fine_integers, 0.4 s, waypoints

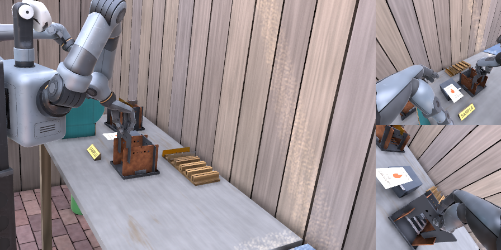R 368 -160 177, 2 -22 -98, 99 -14 5, 0, tips 17 42 123, 24 56 125, 6 54 123, -13 50 121. L 418 165 331, -21 -41 -89, -86 51 -4, 96, tips 17 13 122, 29 -106 123, 6 -107 125, -18 -107 121. Camera -645 -1295 751, 74 59 -33, 65 -75 10
36765,-16006,17697,22386,19271,-1941,0,1657,4183,12295,2428,5599,12507,560,5352,12303,-1286,5027,12067,41819,16478,33129,13274,-23697,3727,9600,1686,1263,12196,2906,-10598,12349,560,-10690,12459,-1799,-10703,12099

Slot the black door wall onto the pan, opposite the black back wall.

36653,-16004,16641,22410,19283,-1936,5,2201,7759,10212,2224,3243,11377,560,4453,11904,-1274,4486,11820,41856,16449,33122,13271,-23697,3723,9600,1684,1261,12197,2906,-10594,12350,560,-10686,12460,-1799,-10704,12098
